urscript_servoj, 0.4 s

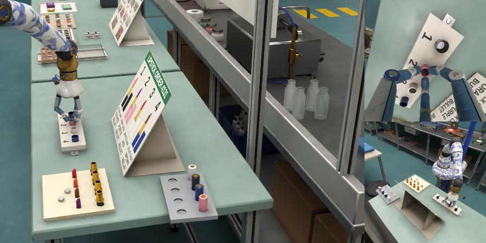R joints -39 47 2 85 -2 48 42, 464 353 53, 0 0 -100, 100 0 0, 19, tips 0 -18 146, 15 8 145, -15 9 145. Torso joints 587. Base. Camera 418 -1474 883, 22 88 -43, 97 -24 0
servoj([-0.6870, 0.8147, 0.0424, 1.4831, -0.0350, 0.8433, 0.7392])
rq_move(221)
set_thumb([0.000, -0.018, 0.146])
set_index([0.015, 0.008, 0.145])
set_middle([-0.015, 0.009, 0.145])
set_torso([0.587])
set_base([0.000, 0.000, 0.0000])

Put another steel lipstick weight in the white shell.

servoj([-0.6811, 0.8066, 0.0470, 1.4905, -0.0391, 0.8442, 0.7221])
rq_move(208)
set_thumb([0.000, -0.020, 0.146])
set_index([0.018, 0.010, 0.146])
set_middle([-0.018, 0.011, 0.146])
